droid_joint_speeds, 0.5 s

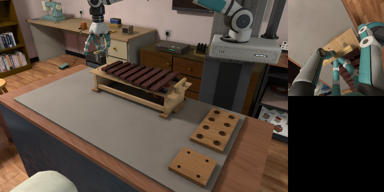R joints 68 58 45 0 77 -145, 326 -674 221, 0 0 -100, 23 97 0, 10, tips 0 -14 146, 89 -29 145, 7 11 145, -7 10 145, -89 -29 145. Torso joints 711. Base. Camera 1286 -54 571, -81 -31 -50, -36 93 0

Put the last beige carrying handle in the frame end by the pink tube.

[0.00, 0.01, 0.06, 0.00, -0.08, 0.00, 0.94, 0.000, 0.000, 0.000, 0.000, 0.000, 0.000, 0.002, 0.000, 0.000, -0.002, 0.000, 0.000, 0.000, 0.000, 0.000, 0.000, 0.000, 0.000, 0.000]
